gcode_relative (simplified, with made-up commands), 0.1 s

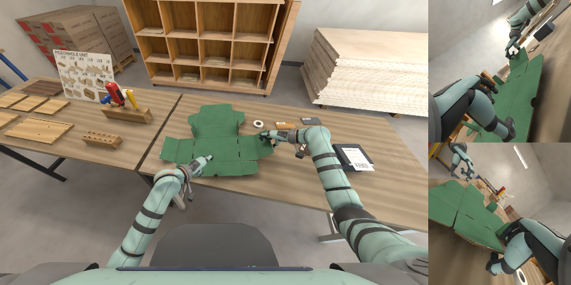R 514 -240 75, 19 32 -93, 47 80 37, 18, tips 14 18 91, 14 60 92, 5 37 62. L 395 29 66, 38 -32 -87, -66 56 -49, 37, tips 13 -5 95, 13 -73 96, 5 -37 62. Base. Head 0 49. Camera 92 -1 609, 62 0 -78, 0 -100 0

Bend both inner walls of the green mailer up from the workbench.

T1 G91 G1 X0.0 Y1.5 Z4.8 A0.0 B0.0 C0.0 S17.7
T2 G91 G1 X-5.1 Y-2.4 Z-13.9 A-1.2 B-1.6 C3.0 S36.8
